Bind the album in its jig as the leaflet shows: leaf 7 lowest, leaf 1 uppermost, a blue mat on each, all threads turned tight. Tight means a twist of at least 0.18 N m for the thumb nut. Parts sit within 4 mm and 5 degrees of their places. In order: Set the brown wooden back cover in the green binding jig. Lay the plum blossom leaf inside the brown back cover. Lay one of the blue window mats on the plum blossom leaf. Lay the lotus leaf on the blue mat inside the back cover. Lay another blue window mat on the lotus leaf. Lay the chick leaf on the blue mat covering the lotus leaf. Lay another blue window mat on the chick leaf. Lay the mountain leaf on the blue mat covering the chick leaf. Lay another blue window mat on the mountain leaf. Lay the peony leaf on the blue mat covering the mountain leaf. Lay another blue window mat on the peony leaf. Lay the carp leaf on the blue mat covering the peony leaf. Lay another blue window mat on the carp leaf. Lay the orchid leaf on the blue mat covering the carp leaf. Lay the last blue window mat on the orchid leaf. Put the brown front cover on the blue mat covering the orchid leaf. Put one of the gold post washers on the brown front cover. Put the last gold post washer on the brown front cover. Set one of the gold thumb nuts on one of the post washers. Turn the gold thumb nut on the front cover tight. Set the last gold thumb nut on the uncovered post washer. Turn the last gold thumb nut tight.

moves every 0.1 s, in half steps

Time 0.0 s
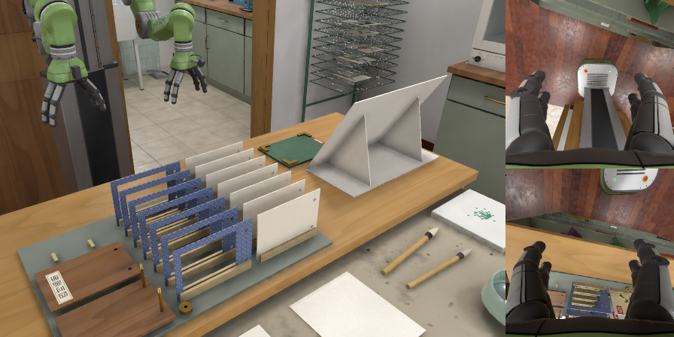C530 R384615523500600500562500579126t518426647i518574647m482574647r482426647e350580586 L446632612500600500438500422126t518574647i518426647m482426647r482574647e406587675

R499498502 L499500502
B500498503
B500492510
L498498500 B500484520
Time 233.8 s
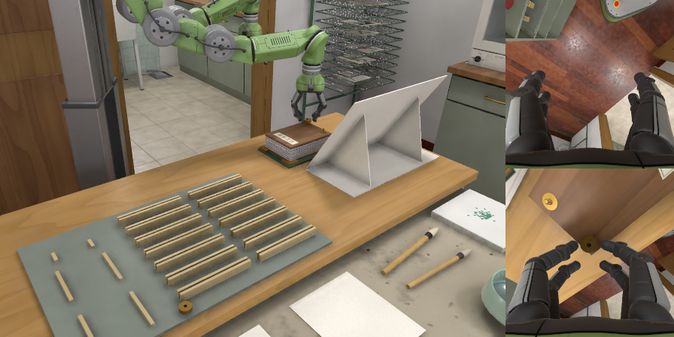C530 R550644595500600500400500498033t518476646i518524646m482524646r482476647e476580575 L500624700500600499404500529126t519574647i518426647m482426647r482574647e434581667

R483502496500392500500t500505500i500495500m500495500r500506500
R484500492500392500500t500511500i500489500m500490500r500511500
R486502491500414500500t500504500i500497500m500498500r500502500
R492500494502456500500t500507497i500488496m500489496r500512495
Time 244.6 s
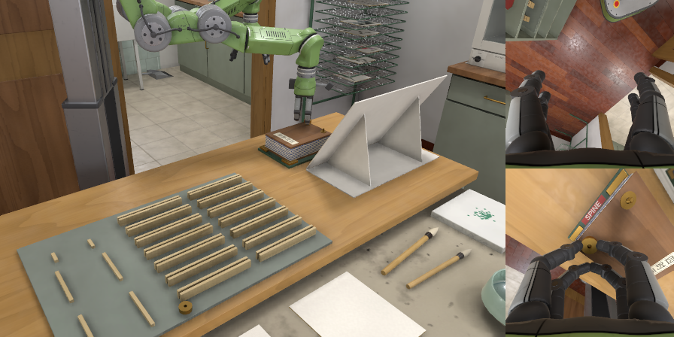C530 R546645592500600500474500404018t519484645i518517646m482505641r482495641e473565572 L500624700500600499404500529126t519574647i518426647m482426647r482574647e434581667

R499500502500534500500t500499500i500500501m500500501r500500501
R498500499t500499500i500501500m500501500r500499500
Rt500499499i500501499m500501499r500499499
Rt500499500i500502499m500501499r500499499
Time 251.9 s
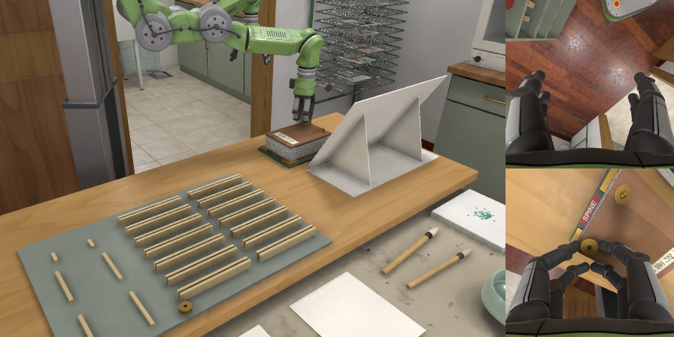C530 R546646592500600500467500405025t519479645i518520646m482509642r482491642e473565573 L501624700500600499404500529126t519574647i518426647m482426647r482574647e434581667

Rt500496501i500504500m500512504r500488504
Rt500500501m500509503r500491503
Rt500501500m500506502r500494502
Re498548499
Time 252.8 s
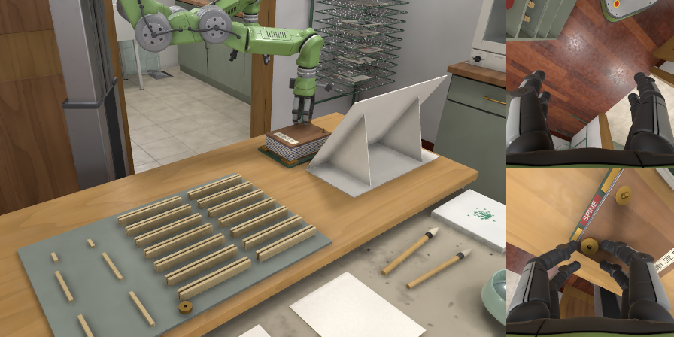C530 R546646592500600500473500404032t519477646i518524646m482524647r482476647e473566573 L501624700500600499404500529126t519574647i518426647m482426647r482574647e434581667

R494494483500406500500
R497494480500382500500
R501496479502378500500
R508498480500378500500
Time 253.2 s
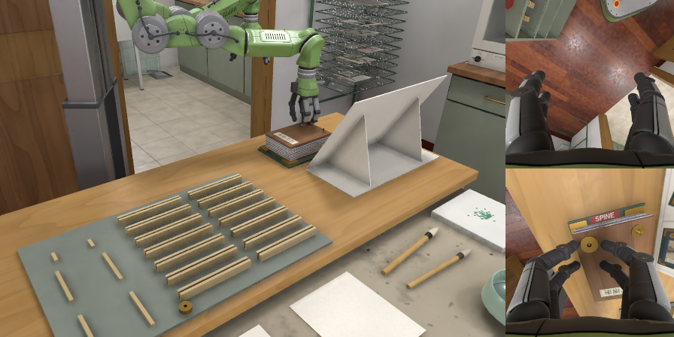C530 R546645588500600500553500415032t519477646i518524646m482524647r482476647e472569571 L500624700500600499404500529126t519574647i518426647m482426647r482574647e434581667

R512498483500376500500
R514498489500376500500
R515500492500378500500
R518500496500378500500
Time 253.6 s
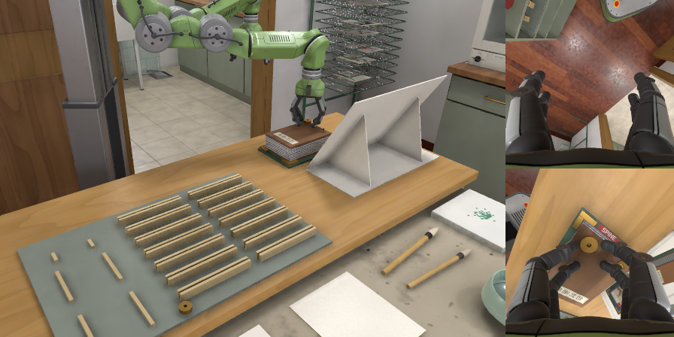C530 R550645586500600500599500487032t519477646i518524646m482524647r482476647e474571570 L501624700500600499404500529126t519574647i518426647m482426647r482574647e434581667

R518498498500376500500
R517498502502376500500
R514498507502376500500
R511498512500378498500
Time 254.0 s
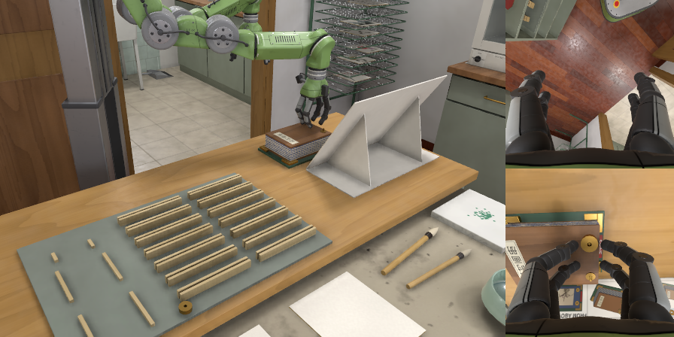C530 R554645587499600500573500569032t519477646i518524646m482524647r482476647e479572571 L501624700500600500404500529126t519574647i518426647m482426647r482574647e434581667

R510498516500378498500
R506498517500376500500
R502498518500376500500
R496500517502378500500
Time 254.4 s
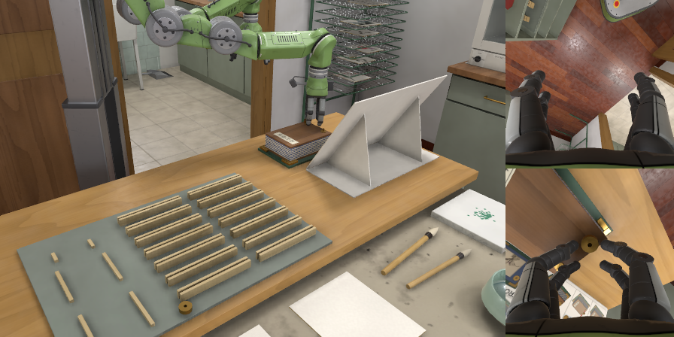C530 R555645591499600500493500600032t519477646i518524646m482524647r482476647e481573573 L501624700500600499404500529126t519574647i518426647m482426647r482574647e434581667

R494498518502378500500
R488498517500378498500
R485498514500376498500
R482498510500376500500
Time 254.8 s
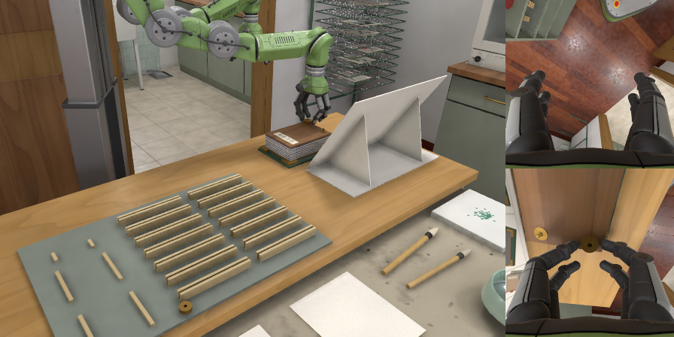C530 R553645594500600500418500558032t519477646i518524646m482524647r482476647e479577574 L501624700500600499404500529126t519574647i518426647m482426647r482574647e434581667

R479498507500378500500
R478500503500378500500
R479500499502378500500t500502500i500498500m500497500r500503500
R480500492500376500500t500508500i500492500m500492500r500508500
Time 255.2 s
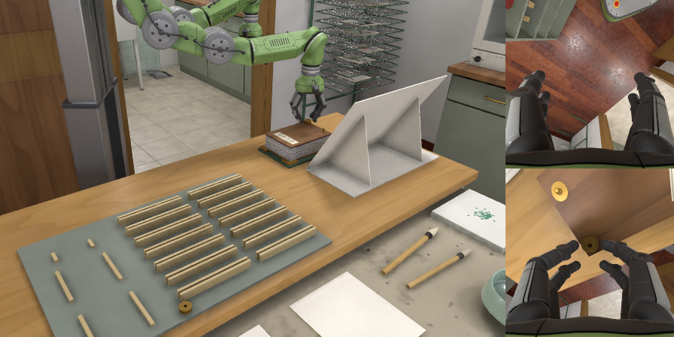C530 R549645595500600500403500474030t519478646i518523646m482522647r482478647e475581574 L501624700500600499404500529126t519574647i518426647m482426647r482574647e434581667

R481502490500386500500t500511500i500489500m500489500r500511500
R488500493500426500500t500508497i500489496m500488496r500512496
R495502495500480500500t500517492i500475488m500476488r500524488
R503502503500544500500t500527484i500461476m500466477r500534477
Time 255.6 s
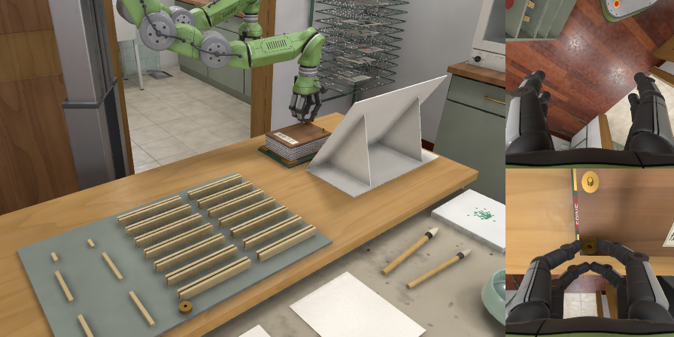C530 R548646594500600500420500439018t519483646i518517645m482505641r482494641e473584573 L500624700500600499404500529126t519574647i518426647m482426647r482574647e434581667

R510502508500594500500t500530483i500460475m500471480r500529480
R515502505500618500500t500531483i500459475m500471481r500529481
R517500502500622500500t499530484
R518500496502624500500
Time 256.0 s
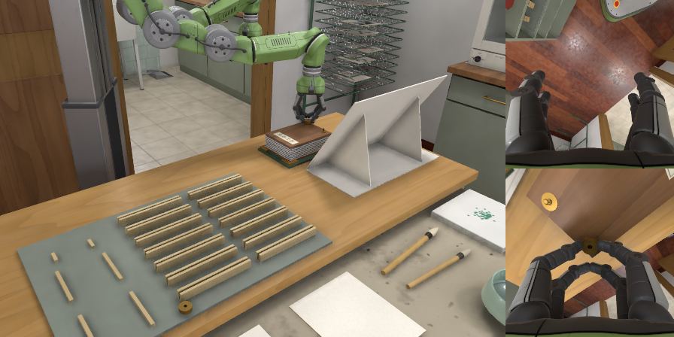C530 R551646595500600500402500518017t518484645i518517645m482505641r482495641e477579575 L500624700500600500404500529126t519574647i518426647m482426647r482574647e434581667

R517500494502624500500
R514500490500622500500
R513500487500622500500
R510500483500624500500
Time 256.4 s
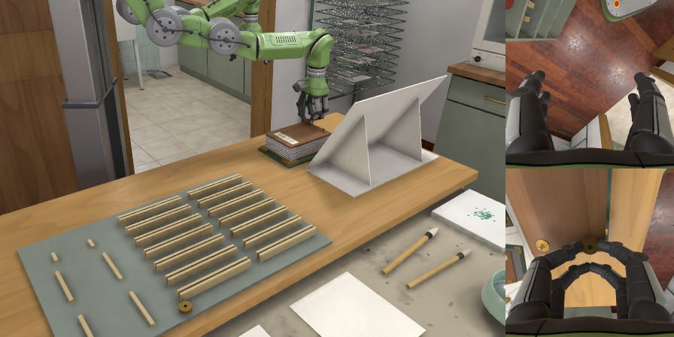C530 R554646593499600500451500587017t518484645i518517645m482505641r482495641e480574574 L500624700500600500404500529126t519574647i518426647m482426647r482574647e434581667

R506500482500624500500
R504500481500624498500
R499500480500622498500
R495500481500624498500
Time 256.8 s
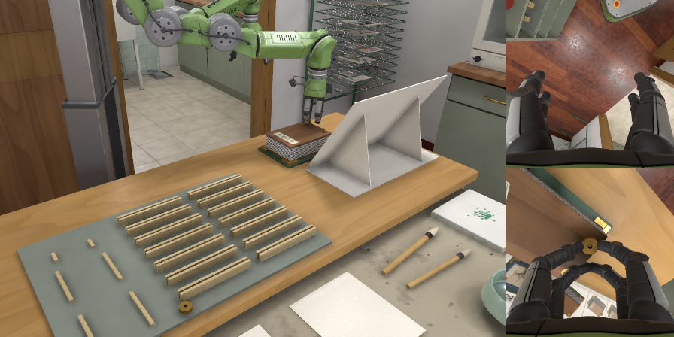C530 R554646589499600500536500593017t518484645i518517645m482505641r482495641e481571572 L500624700500600499404500529126t519574647i518426647m482426647r482574647e434581667

R491500481500624500500
R488500482500624500500
R484500485500624498500
R483500490500624498500
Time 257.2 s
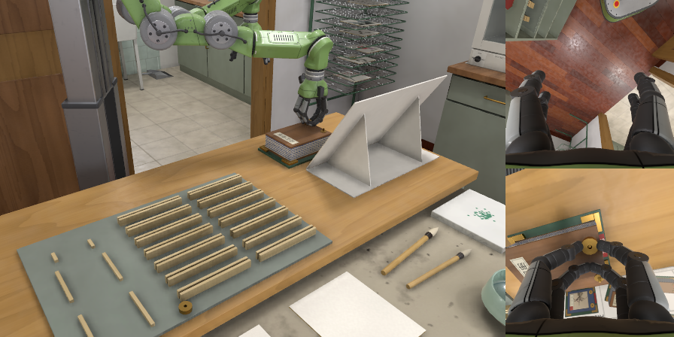C530 R552646587500600500595500531017t518484645i518517645m482505641r482495641e478569571 L500624701500600499404500529126t519574647i518426647m482426647r482574647e434581667

R482500494500624500500
R481500496500624500500
R480500501500624500500
R483500506500624500500
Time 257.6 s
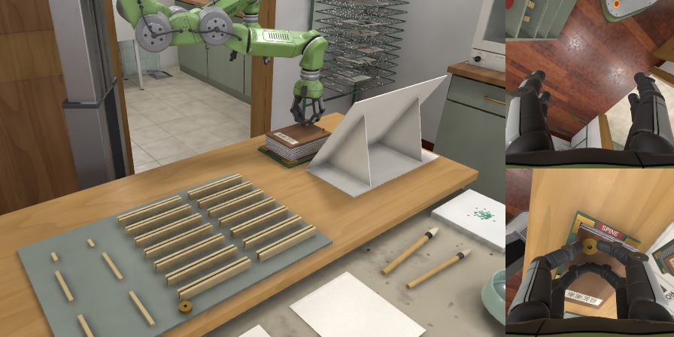C530 R548646587500600501584500446017t518484645i518517645m482505641r482495641e475566570 L501624701500600499404500529126t519574647i518426647m482426647r482574647e434581667

R483500508498622500500
R486500511498624500500
R489500513500624500500t501530484i499459475
R495500515500624500500i499459475
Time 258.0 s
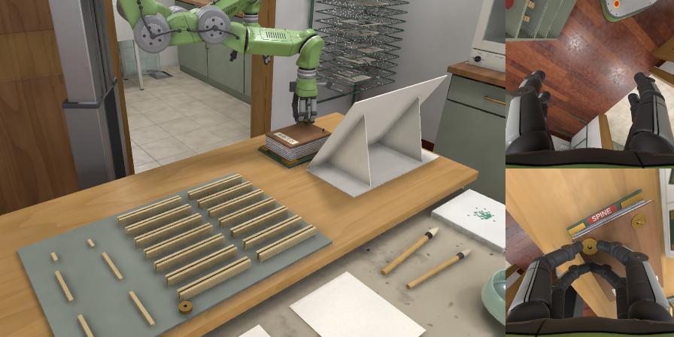C530 R546646590500600500511500401017t518484645i518517645m482505641r482495641e473566572 L501624701500600499404500529126t519574647i518426647m482426647r482574647e434581667

R499500515500614502500t501523489i499467483m500478487r500522487
R500500508500574500500t500508497i500488496m500492496r500508496
R499500502500530500500t499500500i500500501m500501500r500499500
Rt499499500i500501500
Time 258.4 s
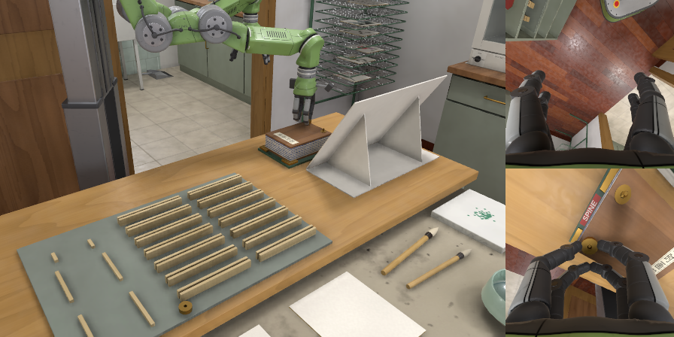C530 R546646592500600500467500406021t518482646i518519646m482507642r482493642e473565573 L500624700500600499404500529126t519574647i518426647m482426647r482574647e434581667

Rt500499500i500501500m500501500r500499500
Rt500498500i500502500m500501500r500499500
Rt500495500i500505500m500507501r500493501
Rt500494500i500506500m500512503r500488503
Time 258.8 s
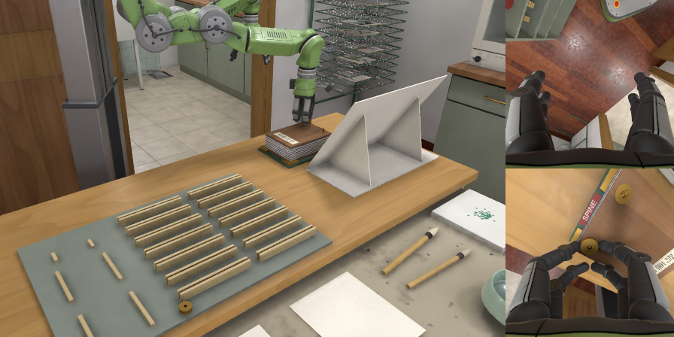C530 R546646592499600500467500405028t518478646i518522646m482511643r482489643e474566573 L501624700500600499404500529126t519574647i518426647m482426647r482574647e434581667

Rt501497500i500503500m500512503r500488503
Rm500510503r500490503
hold
Rm500504501
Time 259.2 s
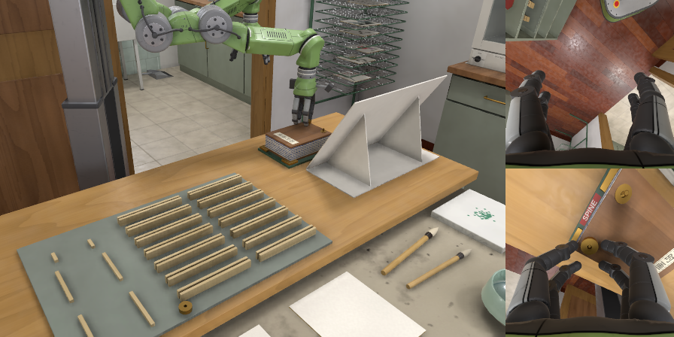C530 R546646592500600500468500405032t519476646i518524646m482523646r482477646e474566573 L501624700500600499404500529126t519574647i518426647m482426647r482574647e434581667

Rr500498501
hold
Rr500499500
R497498497500492500500e500508498
R496496491500452500500
R494494483500406500500
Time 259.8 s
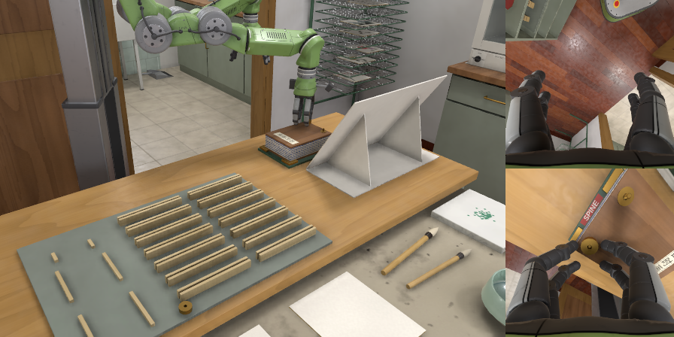C530 R546646592500600500480500402032t519476646i518524646m482524646r482476646e473567572 L501625700500600499404500529126t519574647i518426647m482426647r482574647e434582667

R497494480502382500500
R501496479502378500500
R506498480500378498500
R510498483500376498500
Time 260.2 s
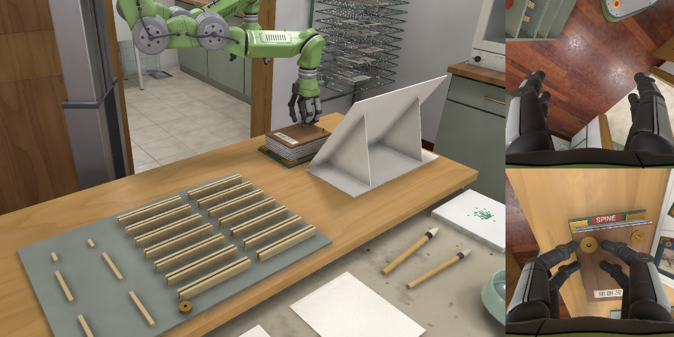C530 R547645588500600500561500421032t519476646i518524646m482524646r482476646e472570570 L500624700500600499404500529126t519574647i518426647m482426647r482574647e434582667

R513500487500376500500
R517498492500376500500
R518498496500378500500
R518498498500378500500
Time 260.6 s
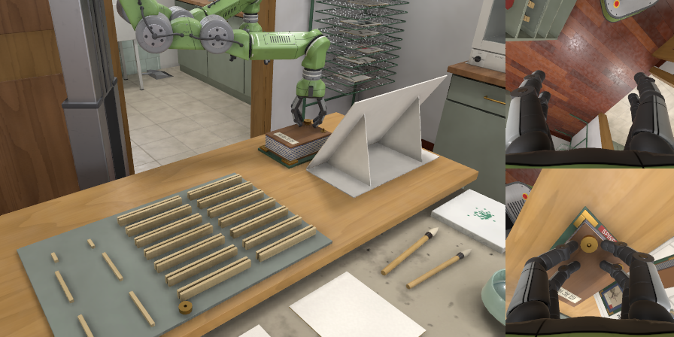C530 R550645586500600500600500498032t519476646i518524646m482524646r482476646e475572570 L501624700500600499404500529126t519574647i518426647m482426647r482574647e434582667

R517498502500376498500
R514500507500376498500
R511498512500378500500
R510498516500378500500
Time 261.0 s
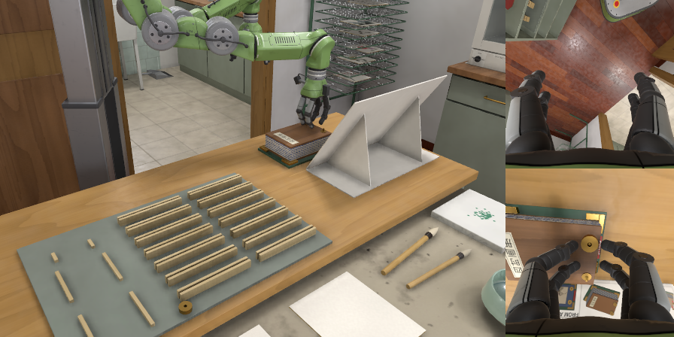C530 R554645587500600500565500576032t519476646i518524646m482524646r482476646e479573571 L501624700500600500404500529126t519574647i518426647m482426647r482574647e434582667

R506498517500376500500
R502498518502378500500
R498498519502378500500
R492498518500378498500
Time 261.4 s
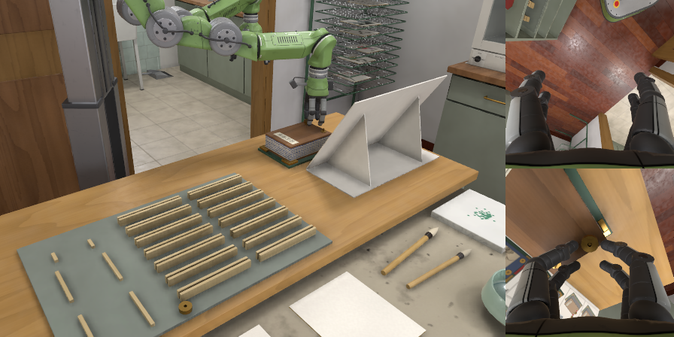C530 R555645591499600500483499598032t519476646i518524646m482524646r482476646e481574573 L501624700500600499404500529126t519574647i518426647m482426647r482574647e434582667

R487498515500376498500
R485500514500378500500
R482498510500378500500
R479498507500376500500
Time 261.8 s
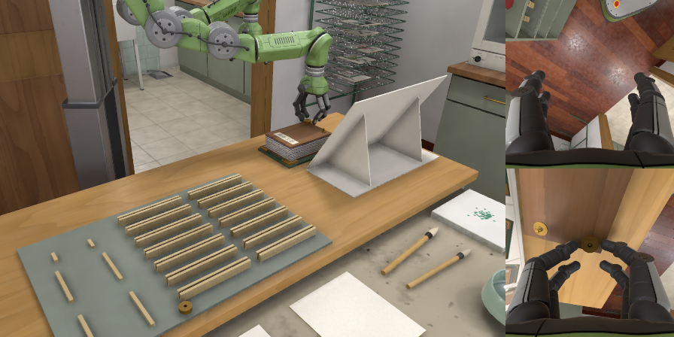C530 R553645595500600500413500549032t519476646i518524646m482524646r482476646e478578574 L500624700500600499404500529126t519574647i518426647m482426647r482574647e434582667

R478498503500376500500
R479500499500378500500t500502500i500498500m500498500r500502500
R480500494502378500500t500507500i500493500m500492500r500508500
R481502490500386500500t500511500i500489500m500489500r500511500
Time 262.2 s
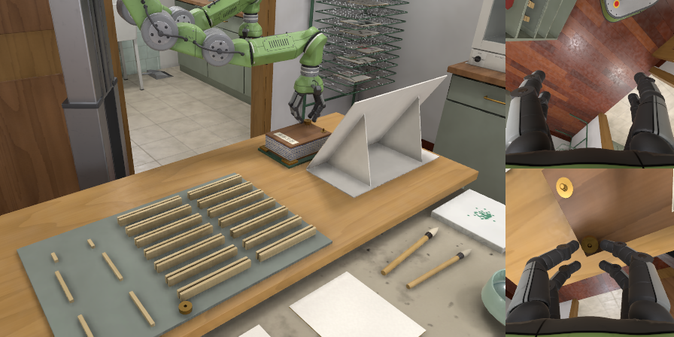C530 R549645595500600500407500463027t519479646i518522646m482521646r482479646e474583574 L501624700500600499404500529126t519574647i518426647m482426647r482574647e434582667

R487502491500426500500t500502500i500496499m500496499r500504499
R495502497500478500500t500511495i500482492m500483492r500518492
R502504501500542500500t500523488i500466482m500470482r500531482
R510502508500592500500t500530483i500459475m500464477r500536476
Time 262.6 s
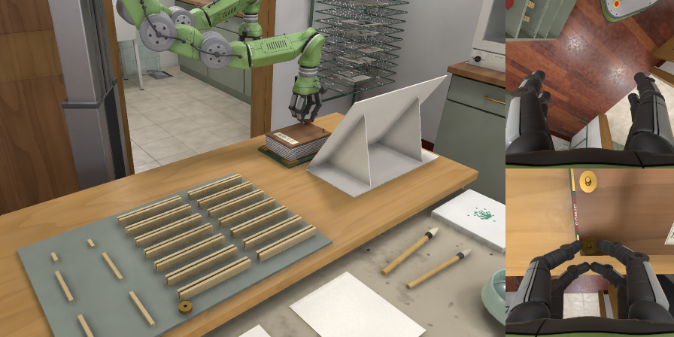C530 R548646594500600500416500445018t519483646i518517645m482506641r482495641e473584574 L500624700500600499404500529126t519574647i518426647m482426647r482574647e434582667

R516502506500614500500m500473482r500527482
R517500502500618500500t500530484i500459475m500472482r500528481
R516500498502618500500
R517500494502618500500
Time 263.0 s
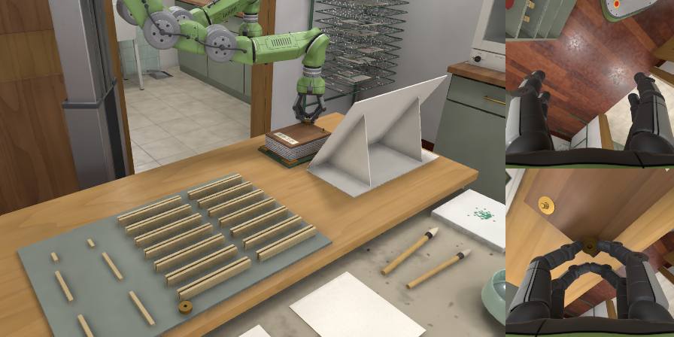C530 R552646595500600500403500525017t519484645i518517645m482505641r482495641e477579574 L501624700500600500404500529126t519574647i518426647m482426647r482574647e434582667

R514500490500618500500
R513500487500620500500
R510500483500618500500
R506500482500618500500
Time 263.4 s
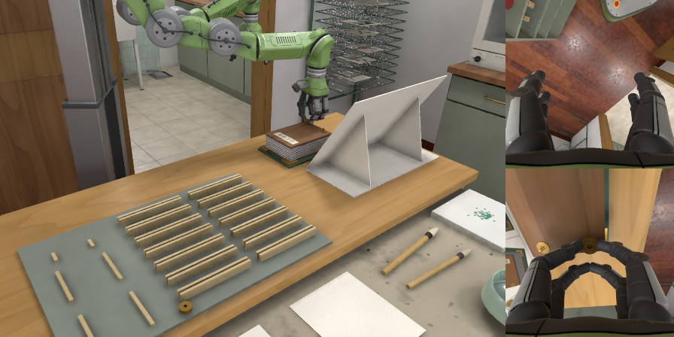C530 R554646593499600500455500589017t519484645i518517645m482505641r482495641e480574574 L500624700500600499404500529126t519574647i518426647m482426647r482574647e434582667

R504500481500618498500
R499500480500618498500
R495500481502618500500
R491500481502618500500
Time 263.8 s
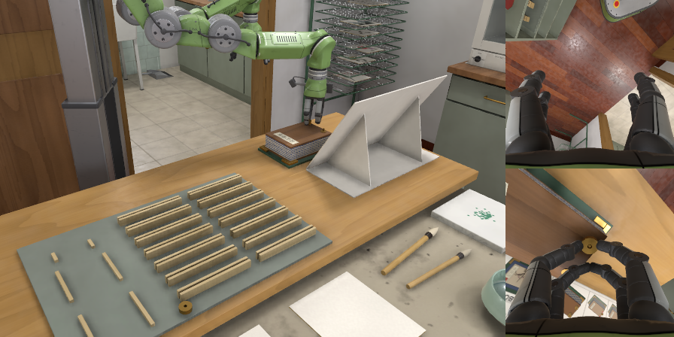C530 R555646589500600500537500593017t519484645i518517645m482505641r482495641e480572572 L500624700500600499404500529126t519574647i518426647m482426647r482574647e434582667

R490500482500618500500
R486500485498620500500
R483500488500620500500
R482502492500618500500
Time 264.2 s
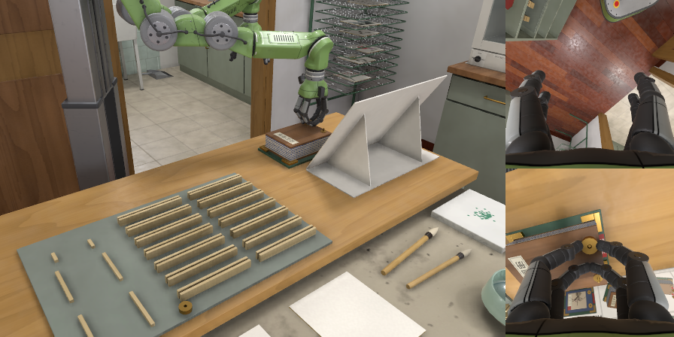C530 R552646587500600500594500533017t519484645i518517645m482505641r482495641e478570571 L500624701500600499404500529126t519574647i518426647m482426647r482574647e434582667

R480502494500618500500
R479500499498618500500
R480500503498620500500
R483502506500620500500
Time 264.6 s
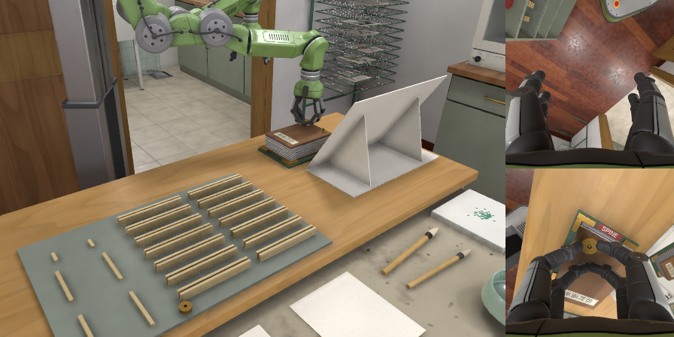C530 R548646587500600500587500451017t518484645i518517645m482505641r482495641e474567570 L500624701500600499404500529126t519574647i518426647m482426647r482574647e434582667

R484502510500618500500
R486500511500620500500
R491502513500620502500
R495502514500612502500t500523489i500468483m500478487r500522487
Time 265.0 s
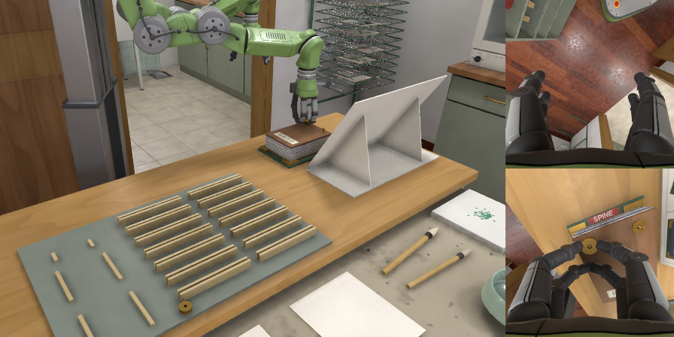C530 R546646590500600501521501402017t518484645i518517645m482505641r482495641e473566571 L501624701500600499404500529126t519574647i518426647m482426647r482574647e434582667

R496500509500572500500t500508497i500488496m500492496r500508496
R496500501500528500500t500499500i500500501m500501500r500499500
Rt501499500i500501500
Rt501499500i500501500m500501500r500499500e498548500
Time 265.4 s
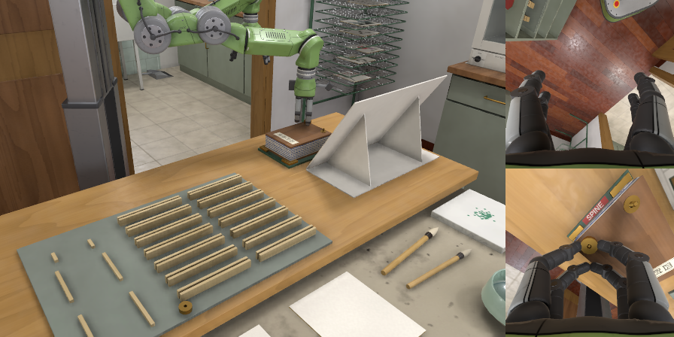C530 R546646591500600501490501401022t518481646i518519646m482507642r482493642e473566572 L501624700500600499404500529126t519574647i518426647m482426647r482574647e434582667

Rt501499500i500502500m500501500r500499500e498548500
Rt500497500i500503500m500503500r500497500e498546500
R500498498
Ri500501500
Ri500501500m500509502r500491502
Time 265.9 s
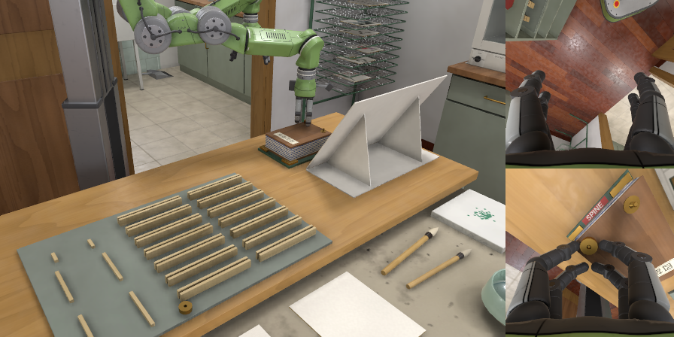C530 R546646591500600500490500401028t518478646i518521646m482510642r482490642e473566572 L501624700500600499404500529126t519574647i518426647m482426647r482574647e434582667

Ri500502501m500511504r500489504
Rt500499501m500511504r500489504
Rm500507503
Ri500501500m500504501r500496501
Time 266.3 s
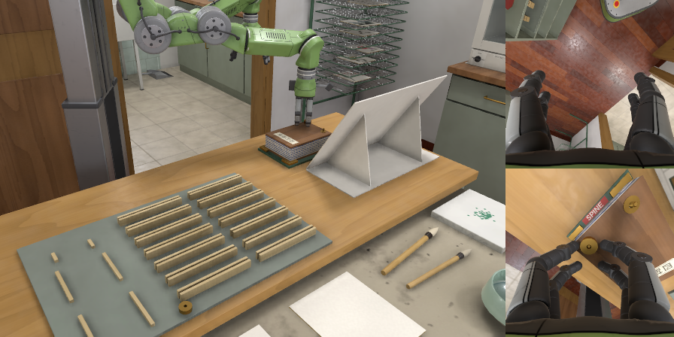C530 R546646591500600500490500401031t518477647i518523647m482522646r482478646e473566572 L500624700500600499404500529126t519574647i518426647m482426647r482574647e434582667

Rt500499500
R498498499500494500500e502508500
R498496492500454500500m500501500
R498494484500408500500
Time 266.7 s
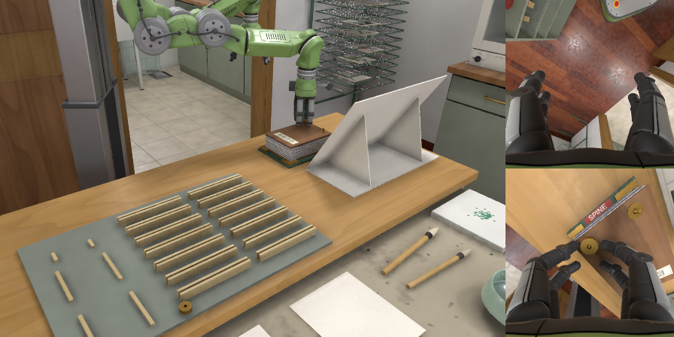C530 R546646590500600500511500401032t518476647i518524647m482523646r482477646e472568572 L501624700500600499404500529126t519574647i518426647m482426647r482574647e434582667

R502494481500384500500
R504498481500382500500
R508498484500382500500
R513498487500380498500t500503500i500497500m500498500r500502500
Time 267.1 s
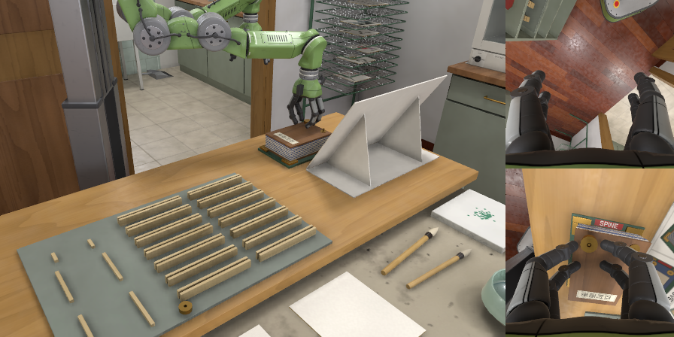C530 R548646587499600500582500443032t518476647i518524647m482524646r482477646e473570570 L500624700500600499404500529126t519574647i518426647m482426647r482574647e434582667

R515500492500382498500t500508500i500492500m500492500r500508500
R516502496500388500500t500506500i500495500m500495500r500505500
R508502498500428500500t500507497i500488496m500489496r500511496
R502500500500472500500t500518492i500474487m500475488r500525488
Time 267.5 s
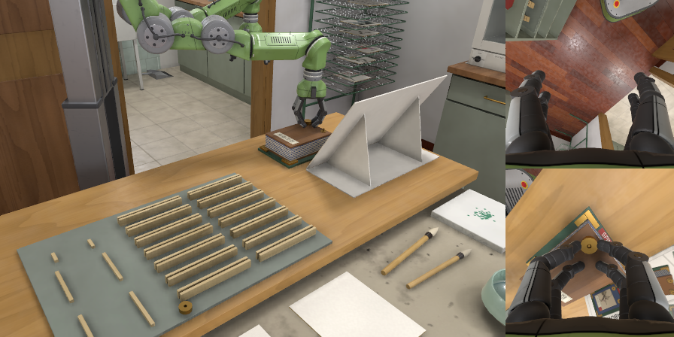C530 R551646586500600500600500503020t518482646i518518646m482514644r482487644e476572570 L501624700500600499404500529126t519574647i518426647m482426647r482574647e434582667

R498500499t500528484i500461476m500464477r500536477
Rt500528484i500461475m500471481r500529481
Rt500530484i500459475m500473483r500527483
R498498499m500473484
hold
Rm500473483
R498498499502502500500
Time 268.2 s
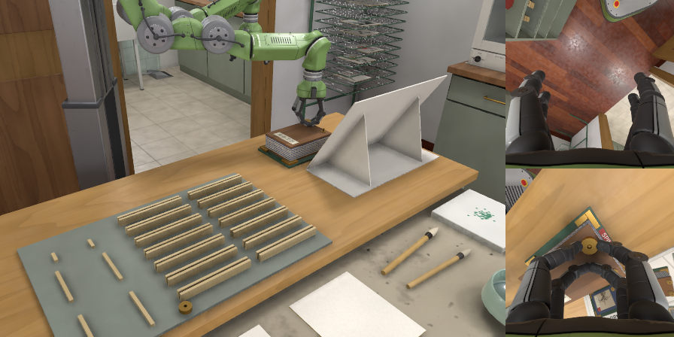C530 R551646586500600500600500504017t518484645i518517645m482505641r482495641e476572570 L500624700500600499404500529126t519574647i518426647m482426647r482574647e434582667

R496498499502514500500e500504500
R495498497500526500500e498510499
R493498497500530500500
R494498499500532500500
